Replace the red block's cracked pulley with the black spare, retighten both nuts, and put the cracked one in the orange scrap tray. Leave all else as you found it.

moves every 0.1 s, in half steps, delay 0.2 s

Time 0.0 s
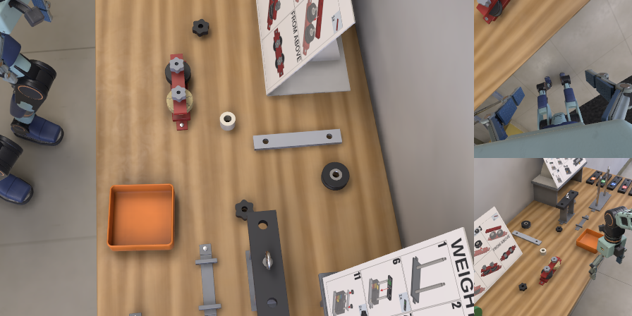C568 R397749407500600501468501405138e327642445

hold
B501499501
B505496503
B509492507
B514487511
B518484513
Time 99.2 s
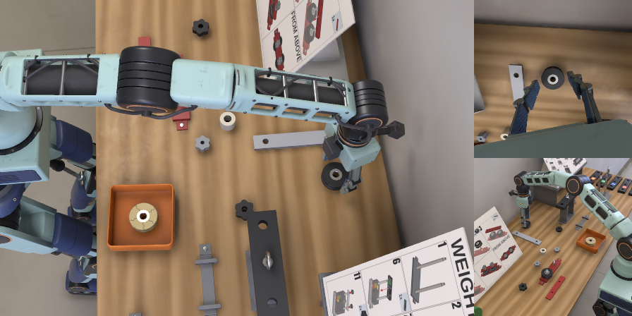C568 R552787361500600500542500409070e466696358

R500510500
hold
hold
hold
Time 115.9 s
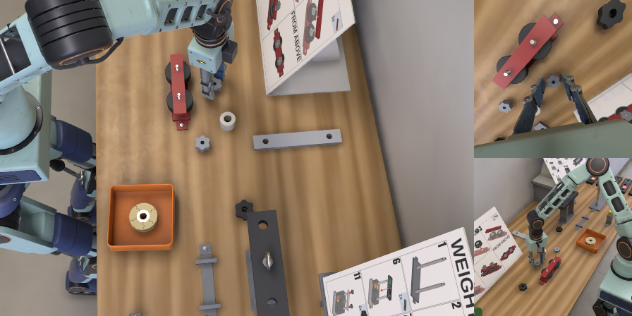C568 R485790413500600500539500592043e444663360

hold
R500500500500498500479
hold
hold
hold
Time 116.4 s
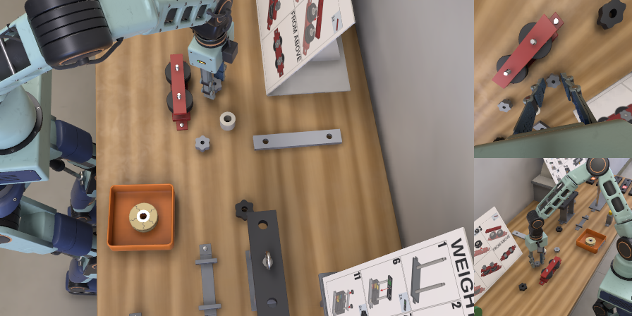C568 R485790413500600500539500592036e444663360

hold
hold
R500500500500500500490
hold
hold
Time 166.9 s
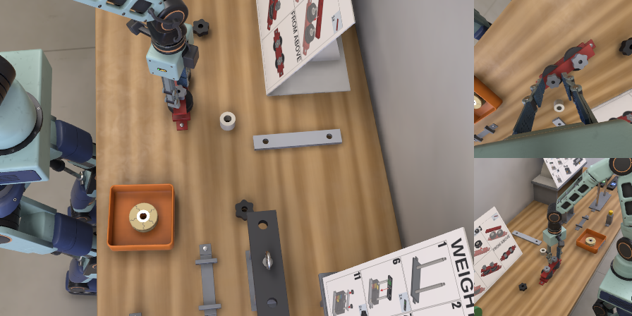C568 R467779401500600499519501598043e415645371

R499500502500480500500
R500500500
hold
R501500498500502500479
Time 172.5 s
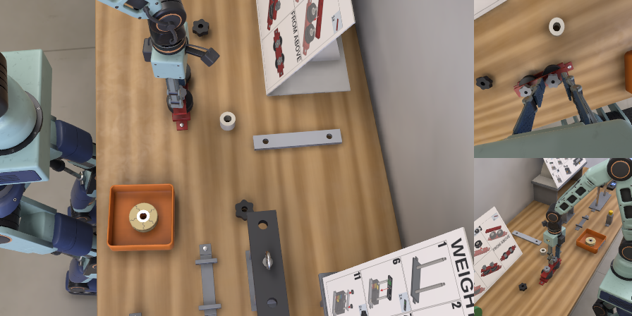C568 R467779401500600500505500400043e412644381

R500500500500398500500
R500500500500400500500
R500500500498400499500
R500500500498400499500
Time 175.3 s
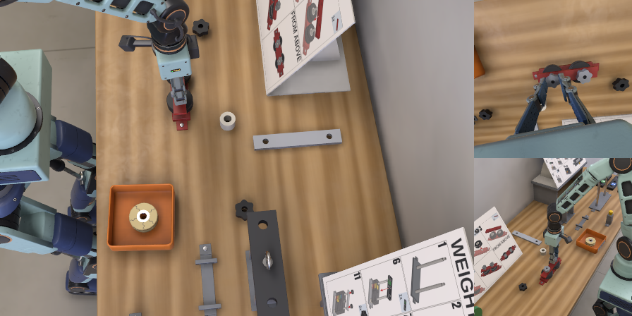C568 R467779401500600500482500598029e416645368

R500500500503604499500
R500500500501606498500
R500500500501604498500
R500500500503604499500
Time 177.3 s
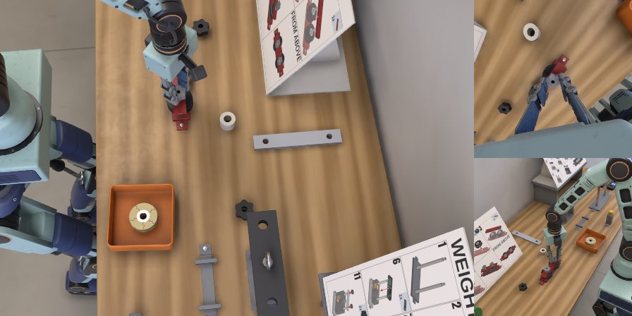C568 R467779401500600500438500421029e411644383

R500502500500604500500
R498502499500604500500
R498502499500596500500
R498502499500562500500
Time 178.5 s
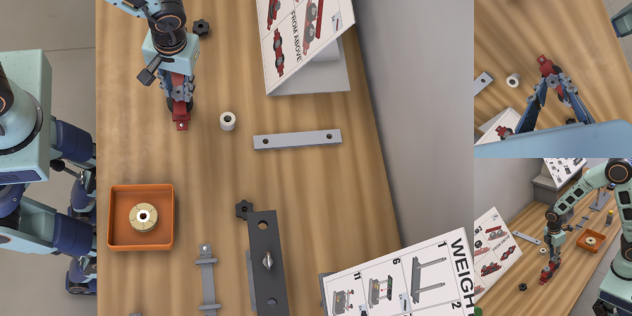C568 R467779401500600500403500526035e410644386

R500500500498428499500
R500500500498408499500
R500498500500402500500
R503500499500398500500
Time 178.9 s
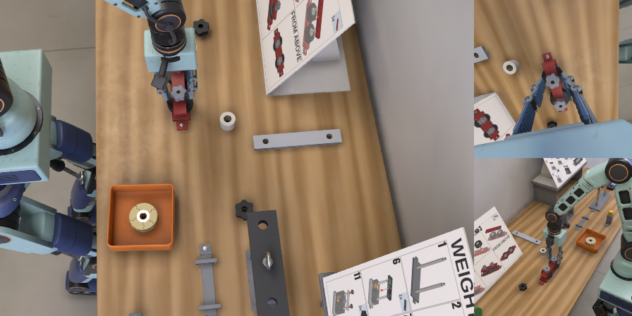C568 R467779401500600499401500483043e411644386

R501500498500398500500
R500500500499400502500
R500500500499398502500
R500500500500400500500
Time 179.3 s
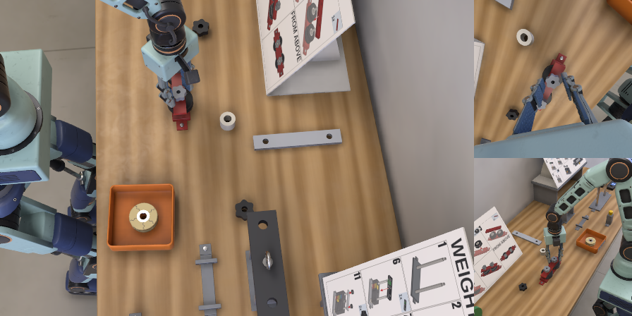C568 R467779401500600500441500419043e411644383

R500500500500400500500
R500500500500398500500
R500500500500398500500
R500500500500398500500
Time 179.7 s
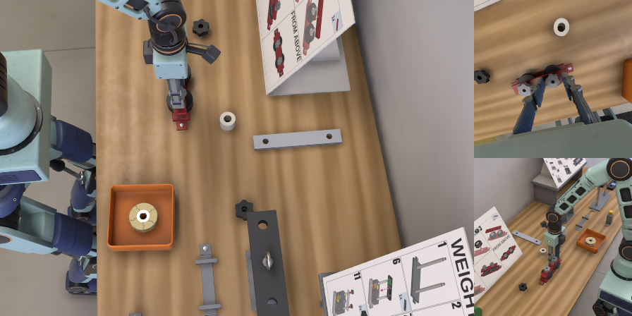C568 R467779401500600500514500401043e412644381

R500500500497400501500
R500500500497400501500
R500500500500400500500
R500500500500400500500
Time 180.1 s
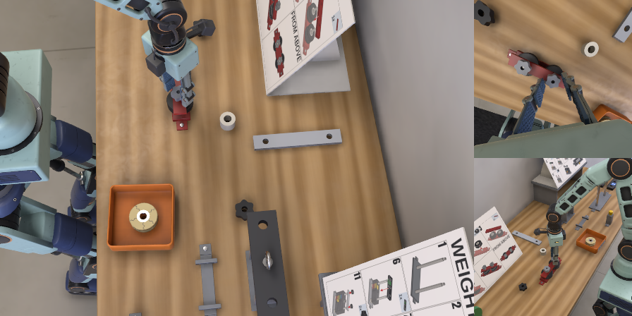C568 R467779401500600500579500439043e413644379

R500500500500398500500
R500500500499398502500
R501500498499400502500e508504479
R502500501500400500500
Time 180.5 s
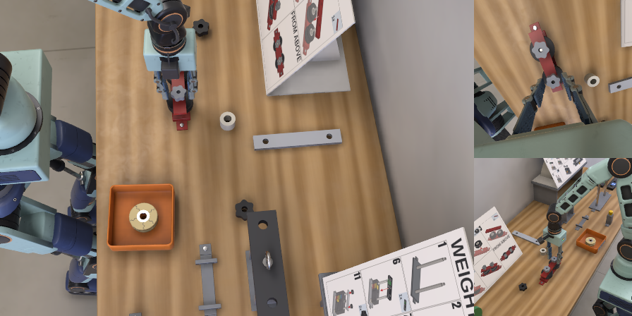C568 R467779401500600500599500512043e413644377

R500500500500400500500
R498500499498398499500
R500500500498400499500
R500500500500400500500
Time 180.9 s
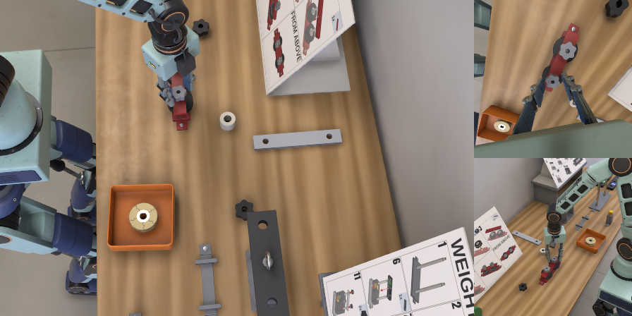C568 R467779401500600500563500578043e415645373

R500500500500400500500
R501500498500408500500
R500500500500442500500
R502500501500480500500
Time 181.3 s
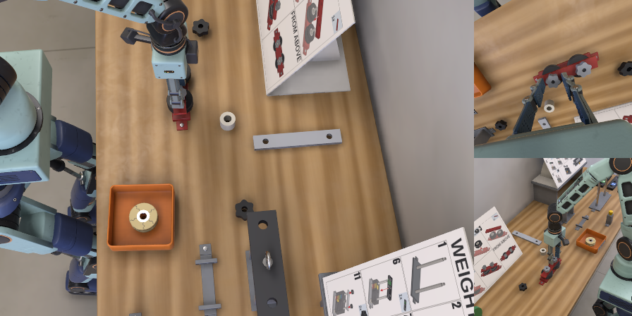C568 R467779401500600500492500600043e416645369

hold
R500500500
R500500500500500500479
R500500500
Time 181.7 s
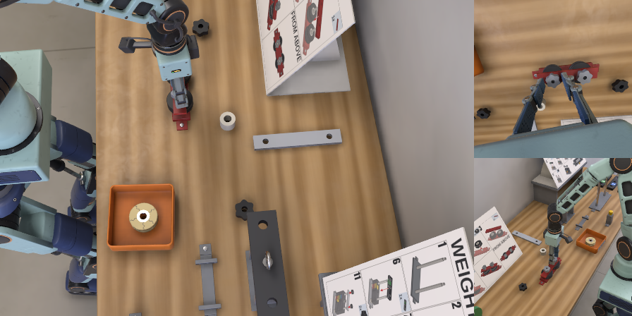C568 R467779401500600500475500597043e416645367

hold
hold
hold
hold
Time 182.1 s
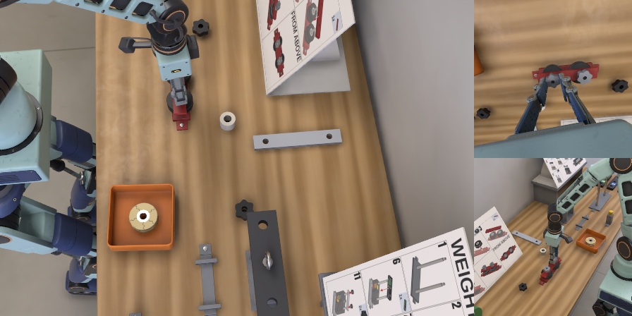C568 R467779401500600500475500597029e416645367

R500500500500508500500
R500500500500546500490
R498500499500586500500
R498500499500602500500
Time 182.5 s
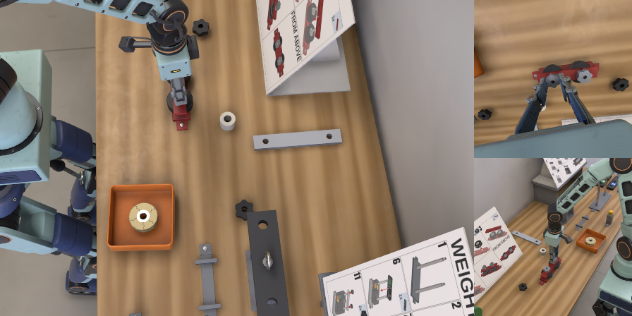C568 R467779401500600500482500598029e416645368

R498500499502606501500
R500502500502604501500
R500502500502606501500
R500502500503604499500
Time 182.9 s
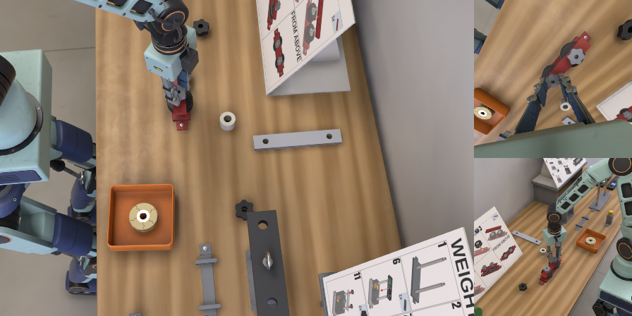C568 R467779401500600500555500583029e415645372

R499502502501604498500
R499502502501608498500
R499502502501608498500
R500502500501606498500
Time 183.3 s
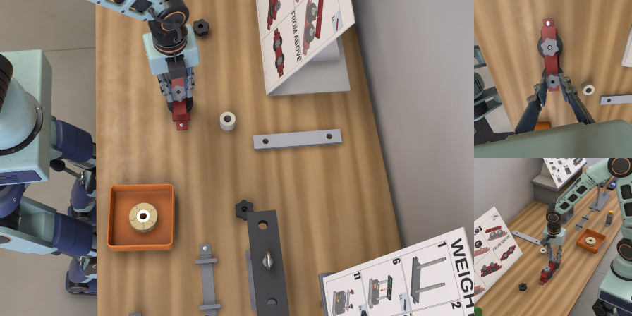C568 R467779401499600499596501528029e414644375

R500502500501606498500
R500502500501606498500
R500502500502604497500
R500502500499604497500
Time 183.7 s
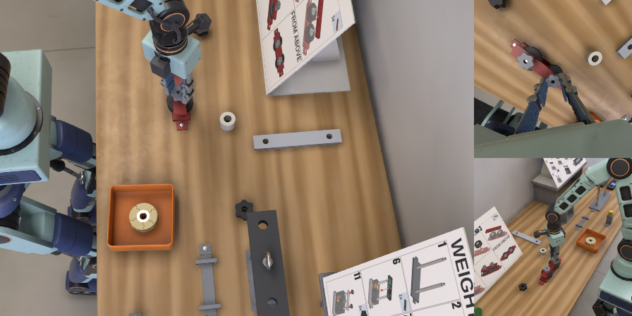C568 R467779401499600500581501441029e413644378

R500502500499606497500
R500502500499606497500
R500502500499606497500
R500502500498604499500
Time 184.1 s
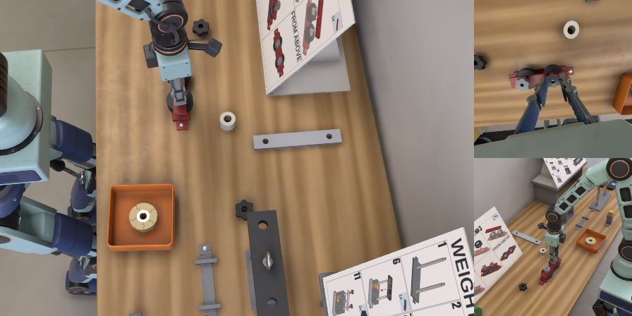C568 R467779401499600500514500401029e412644380

R500502500498604499500
R500502500498604499500
R500502500498606499500
R500502500498606499500
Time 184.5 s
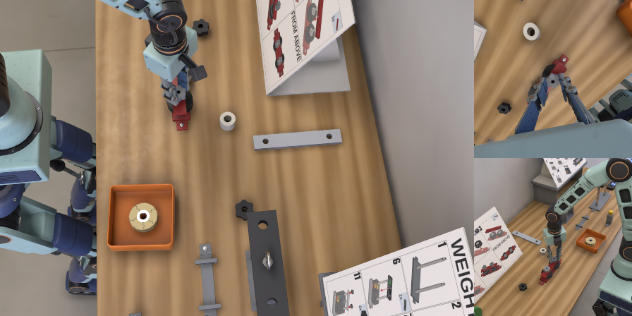C568 R467779401500600500438500421029e412644383

R500502500500606500500
R498502499500604500500
R498502499500596500500
R498502499500562500500
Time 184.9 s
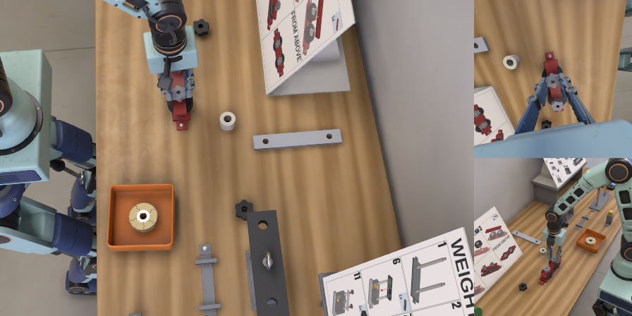C568 R467779402500600500400500490029e411644385

hold
hold
hold
R498502499500498500514
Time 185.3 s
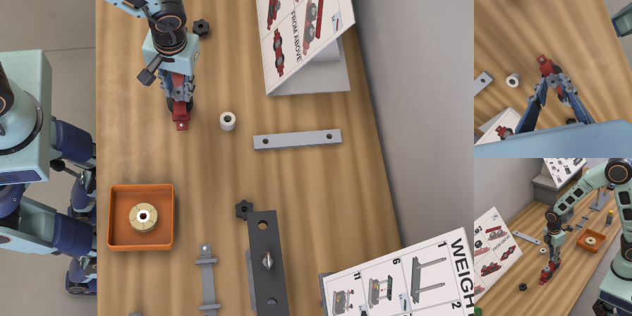C568 R467779402500600500404500527029e410644387

R498502499500492500500
R498502499500474500500
R500500500500452500500
R502500501500428500500
R502498501500408500500
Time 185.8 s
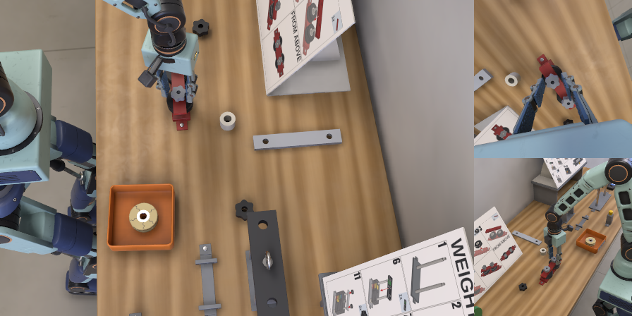C568 R467780401500600500402500519043e411644386

R501500498498400499500
R501500498500400500500
R500500500500398500500
R500500500500400500500
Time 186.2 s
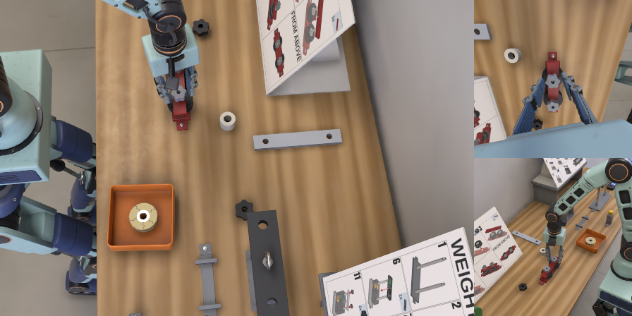C568 R467779401500600500410500456043e411644385

R500500500500400500500
R500500500499400502500
R500500500499400502500
R500500500500398500500
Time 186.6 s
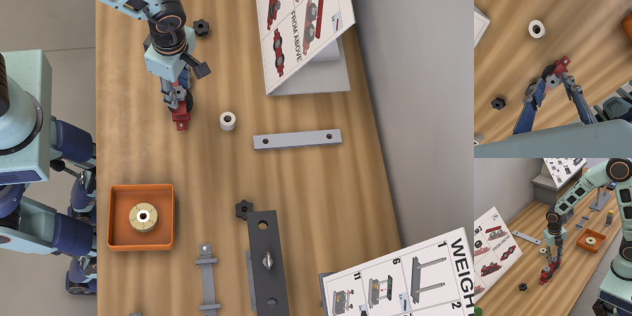C568 R467779401500600500467500406043e412644382

R500500500500398500500
R500500500500400500500
R502500501500400500500
R500500500500398500500
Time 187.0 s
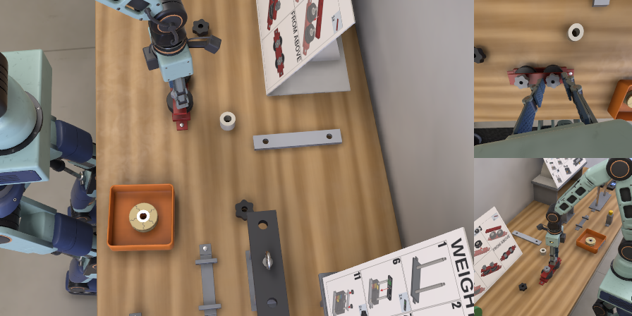C568 R467779401500600500542500409043e412644380

R500500500498398499500
R500500500498400499500
R500500500499400502500
R501500498499398502500
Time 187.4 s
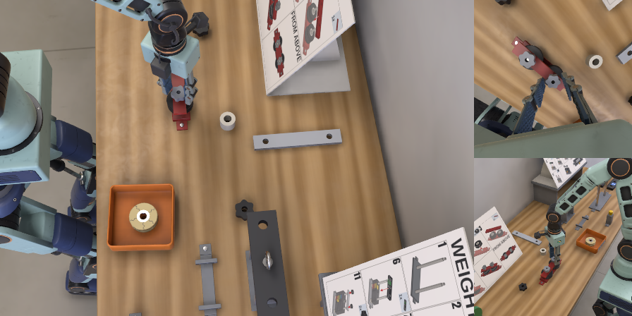C568 R467779401500600500593500464043e413644378

R501500498500400500500e508502479
R500500500500400500500
R500500500500400500500
R500500500500402500500
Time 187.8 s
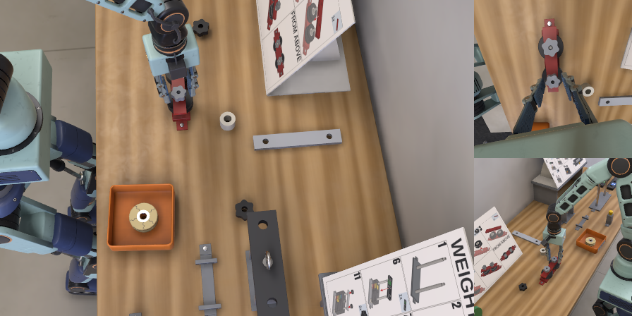C568 R467779401500600500592500540043e414644374

R500500500500398500500
R500500500500400500500
R500500500498400499500
R500500500498408499500
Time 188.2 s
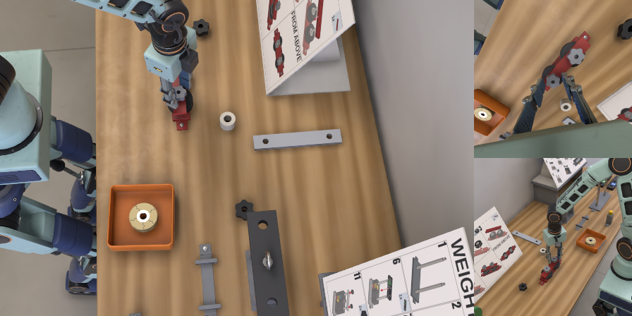C568 R467779401500600500538500592043e416645371

R500500500499442502500
R501500498500480500500
hold
hold
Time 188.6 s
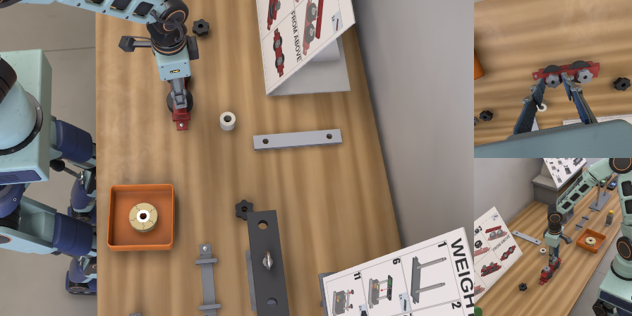C568 R467779401500600500476500597043e417646367

R500500500500500500460
R500500500500500500460
R499500502500500500460
R500500500
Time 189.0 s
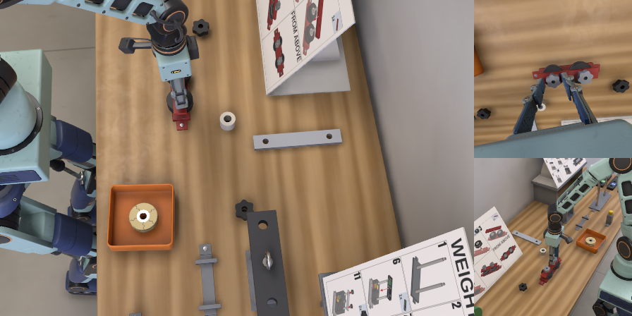C568 R467779401500600500475500597040e417645367

hold
hold
R500500500499508502500
R500500500502546501500
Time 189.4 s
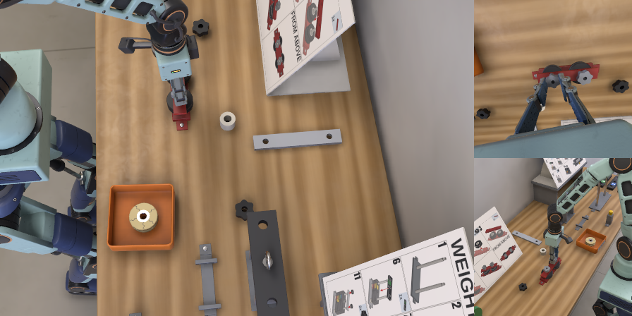C568 R467779401501600500475500597029e417645367

R500500500502588501500
R500500500502604501500
R500500500502606501500
R500500500502608501500
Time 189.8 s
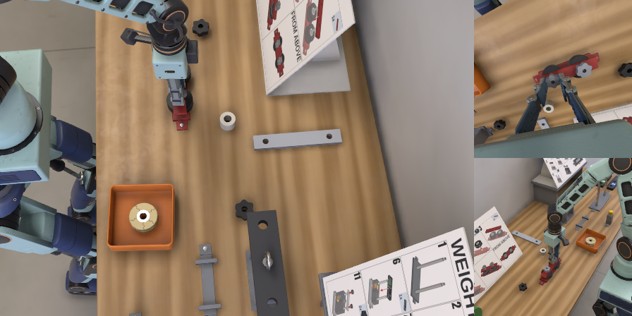C568 R467779401500600500510500600029e416645369

R500500500503606499500
R500500500503606499500
R500500500503608499500
R500500500501608498500
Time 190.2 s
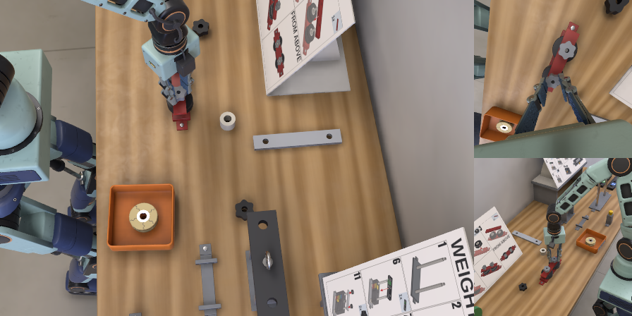C568 R467779401500600499579501561029e415645373

R499500502501608498500
R499500502501608498500
R499500502501606498500
R499500502501608498500
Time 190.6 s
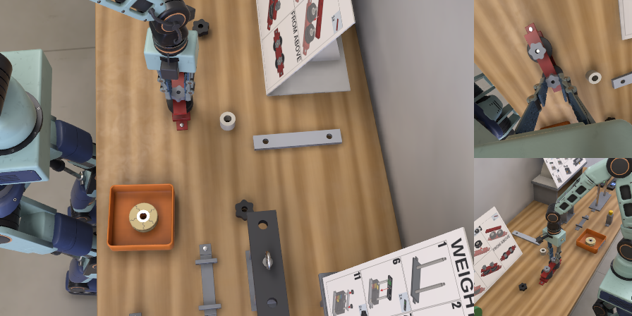C568 R467779401499600500599501483029e414644377

R499500502499608497500
R499500502499606497500
R499500502499606497500
R499500502499606497500
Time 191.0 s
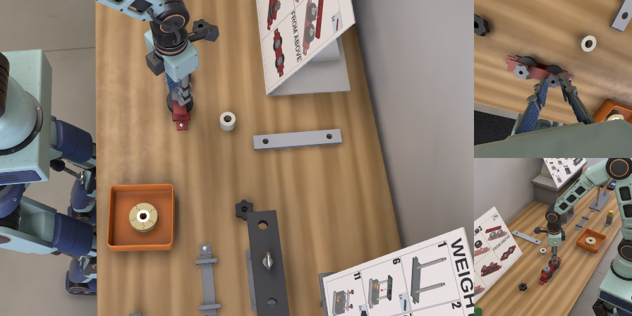C568 R467779401499600500555501416029e413644379

R499500502498606499500
R499500502498608499500
R499500502498602499500
R499500502498588499500
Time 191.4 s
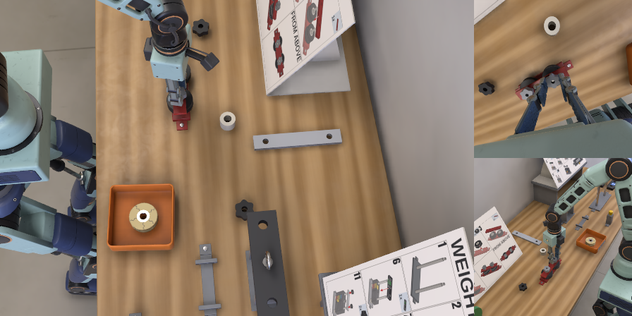C568 R467780401499600501476500403029e412644382

R500500500498568499500
R500500500498562499500
R499500502500560500500
R499500502500562500500
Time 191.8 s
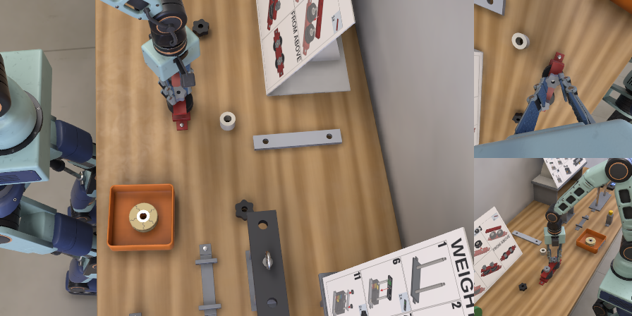C568 R467780401500600501421500439029e412644384

R499500502500558500500
R499500502500538500500
hold
hold
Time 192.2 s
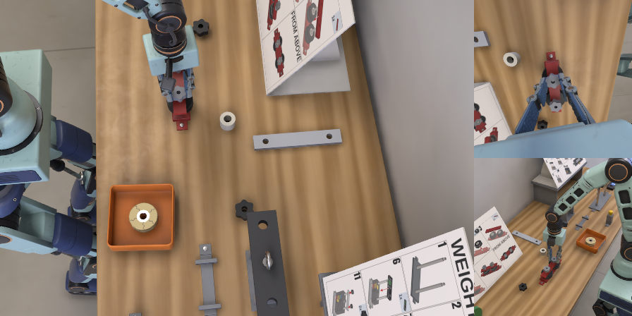C568 R467780401500600500402500478029e411644385

R500500500500504500527
hold
hold
hold
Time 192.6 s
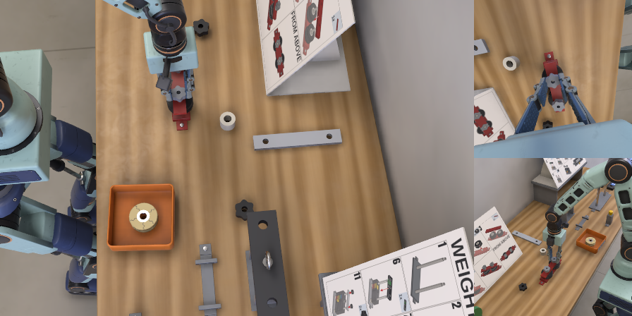C568 R467780402500600500401500484030e411644385

hold
hold
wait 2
Re495500511
hold
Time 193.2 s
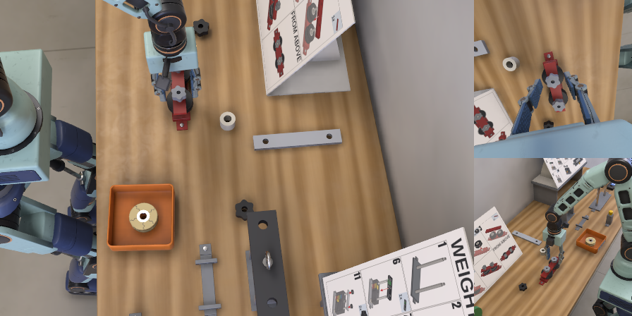C568 R467780402500600500401500485056e411644385

R497500501e494500517
R498498499e493500519
R500480500e483496504
R501458498
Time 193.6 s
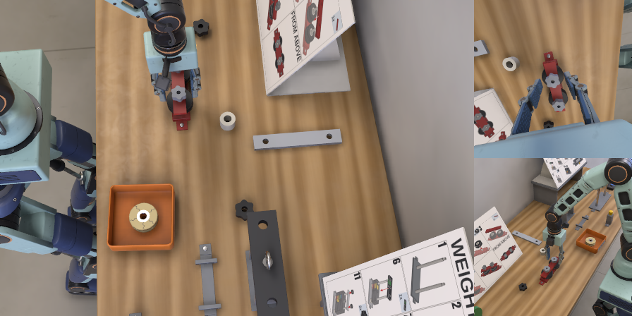C568 R467779401500600500401500485056e410644388

R497434498
R490418496
R476416492
R465422488
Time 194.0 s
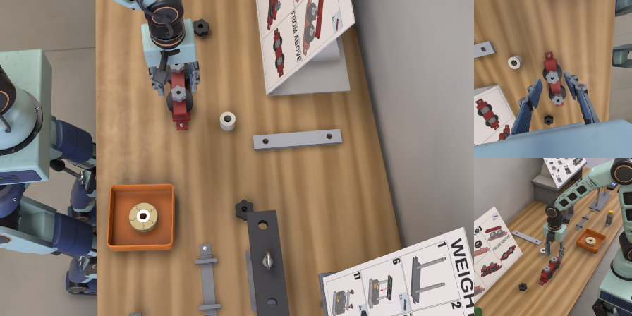C568 R467773401500600500401500485056e403642385

R464442487
R470462491497500501500
R484482495
R494494499499500502500
